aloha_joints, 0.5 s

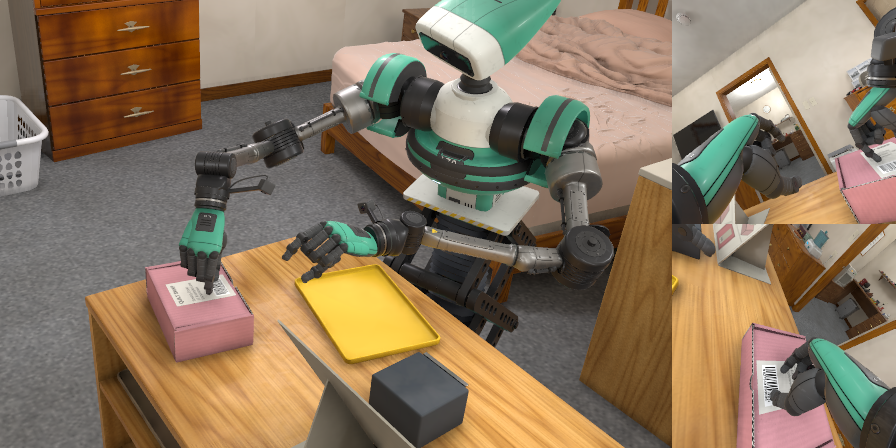R joints 75 31 -45 67 62 -69 -9, 697 -197 902, 2 1 -100, 87 50 2, 17, tips 15 24 124, 15 69 125, 6 43 74, -10 41 66, -22 39 59. L joints 72 34 -69 100 -15 -35 87, 671 -14 1003, 71 -41 -57, -57 15 -81, 39, tips 15 -10 124, 15 -84 125, 6 -44 74, -10 -41 66, -22 -39 60. Torso joints 196. Base. Camera 1579 638 1717, -73 -47 -49, -57 82 7
[1.258, 0.599, -1.204, 1.745, -0.256, -0.619, 1.511, 0.41, 0.015, -0.010, 0.124, 0.015, -0.084, 0.125, 0.006, -0.044, 0.074, -0.010, -0.041, 0.066, -0.022, -0.039, 0.060, 1.303, 0.547, -0.778, 1.164, 1.080, -1.212, -0.159, 0.18, 0.015, 0.024, 0.124, 0.015, 0.069, 0.125, 0.006, 0.043, 0.074, -0.010, 0.041, 0.066, -0.022, 0.039, 0.059, 0.196, 0.000, 0.000, 0.000]

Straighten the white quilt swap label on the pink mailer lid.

[1.259, 0.598, -1.204, 1.745, -0.255, -0.619, 1.511, 0.40, 0.016, -0.010, 0.124, 0.015, -0.083, 0.125, 0.006, -0.044, 0.074, -0.010, -0.041, 0.065, -0.021, -0.039, 0.060, 1.345, 0.628, -0.733, 1.295, 1.102, -1.353, -0.078, 0.40, 0.015, 0.009, 0.124, 0.015, 0.085, 0.125, 0.006, 0.044, 0.075, -0.010, 0.041, 0.065, -0.021, 0.039, 0.059, 0.195, 0.000, 0.000, 0.000]
